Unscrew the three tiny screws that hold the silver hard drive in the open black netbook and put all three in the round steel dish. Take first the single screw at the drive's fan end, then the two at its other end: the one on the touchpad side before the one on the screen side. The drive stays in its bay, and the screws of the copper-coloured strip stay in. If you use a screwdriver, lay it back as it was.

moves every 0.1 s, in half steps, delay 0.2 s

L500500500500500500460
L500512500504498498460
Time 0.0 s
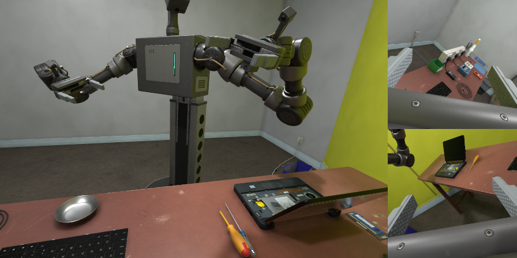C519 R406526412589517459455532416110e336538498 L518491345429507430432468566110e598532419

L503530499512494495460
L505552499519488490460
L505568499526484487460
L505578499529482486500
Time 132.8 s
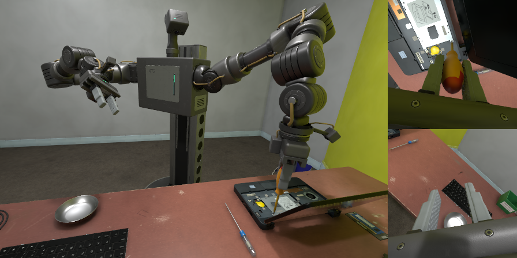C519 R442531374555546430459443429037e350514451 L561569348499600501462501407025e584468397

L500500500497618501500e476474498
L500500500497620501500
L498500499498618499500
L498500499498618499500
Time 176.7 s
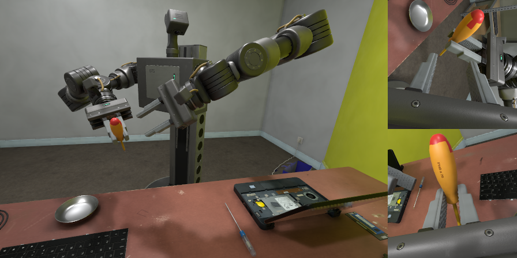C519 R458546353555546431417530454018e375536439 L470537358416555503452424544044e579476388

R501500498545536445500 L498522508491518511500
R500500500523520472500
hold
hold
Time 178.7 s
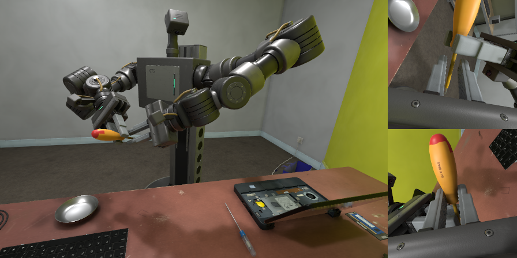C519 R458545353555547431437577502018e381544440 L459548362413547515469424556018e568481379

hold
hold
hold
hold
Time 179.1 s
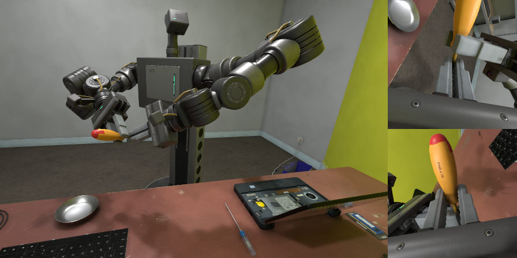C519 R458545353555546431437577502018e381544440 L459548362413547515469424556004e568481378

hold
R500500500500500500523
hold
hold
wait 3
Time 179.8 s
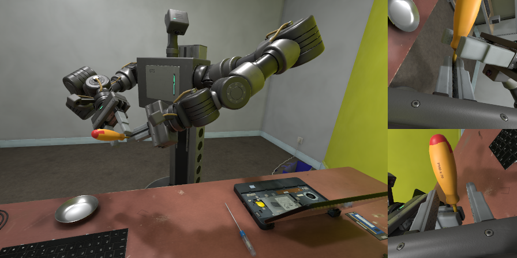C519 R458546353555547431437577502041e381544440 L459548362413547515469424556004e568481378

R492494509
R481482526
R465472542 L508502498501496498500
R452464556e458498517 L526506492500490491500
R447460564e450494520 L546512487503484483500
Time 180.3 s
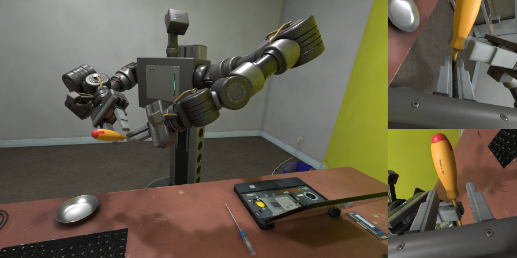C519 R456543356555546431437577502041e379543440 L459548362413547515468424556004e568481378

R443460569e441482522 L560514484503478479500
R440462569e421464529 L570518482503476474500
R437464570e408446537 L574520480504474472500
R437464570e406442543 L575520478504474472500
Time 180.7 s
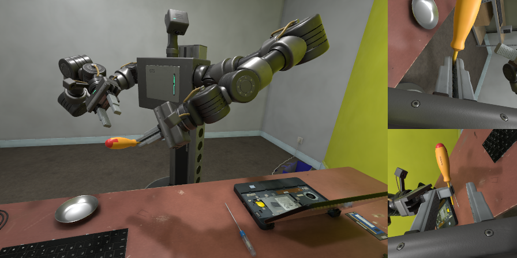C519 R445536369555546430437577502041e369542444 L469551359418557506453427550004e573479382

R438466568e410440550 L576522479504472472500
R446468562e424446549 L576520479504472472500
R456474553e441460542 L576520479505472471500
R468482537 L576520479503474470500
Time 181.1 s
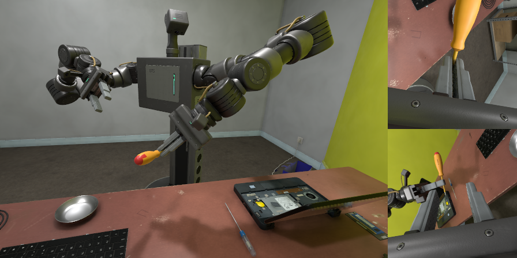C519 R432529382555546430437577502041e352531453 L484555354430571493432437537004e580476389

R483492518 L578520480503474470500
L581520479504472472500
L580520481504472472500
L577522482504474472500
